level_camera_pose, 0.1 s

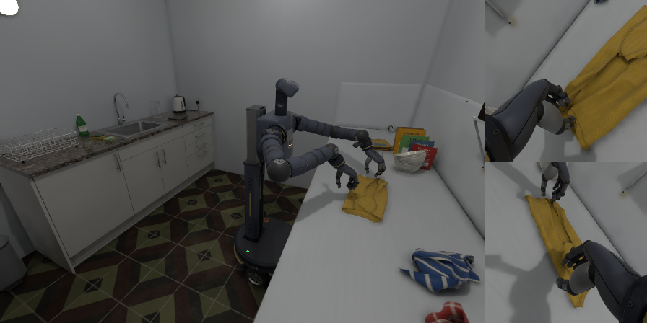R 505 568 958, 0 100 0, 100 0 3, 30, tips 15 24 124, 21 69 125, 4 70 125, -12 70 122, -28 72 109. L 738 584 1123, 0 100 0, -65 0 76, 30, tips 15 -25 124, 21 -69 126, 4 -69 125, -12 -70 121, -28 -71 109. Base. Camera 1525, -1 41 91, 100 1 0
R626642489500600500600500503030t500500500i500500500m500500500r500500500l500500500 L685646531500600500435500576030t500500500i500500500m500500500r500500500l500500500 B500500500

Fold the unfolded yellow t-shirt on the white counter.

R625641484500600500599501512030m500501500 L678644526500600500445500584029
